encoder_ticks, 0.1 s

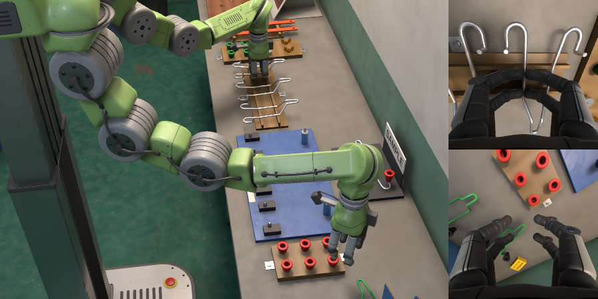R joints 18 21 35 48 133 130 60, 581 -359 120, 0 0 -100, 58 82 0, 36, tips 18 -26 147, 18 26 147, -18 26 147, -18 -26 147. L joints 34 25 17 49 142 106 22, 513 505 21, 0 9 -100, 1 100 9, 0, tips 18 9 131, 18 -7 131, -18 -7 131, -18 8 131. Torso joints 774. Base. Camera 261 -1222 1179, 5 76 -65, 99 -11 -4
2253,2284,2445,2591,3563,3526,2736,36,18,-26,147,18,26,147,-18,26,147,-18,-26,147,2430,2337,2236,2600,3667,3256,2300,0,18,9,131,18,-7,131,-18,-7,131,-18,8,131,774,0,0,2048

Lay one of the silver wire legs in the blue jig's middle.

2253,2284,2445,2591,3563,3526,2736,37,18,-26,147,18,26,147,-18,26,147,-18,-26,147,2429,2335,2238,2602,3665,3259,2299,0,18,-4,121,18,14,115,-18,12,117,-18,-12,117,774,0,0,2048
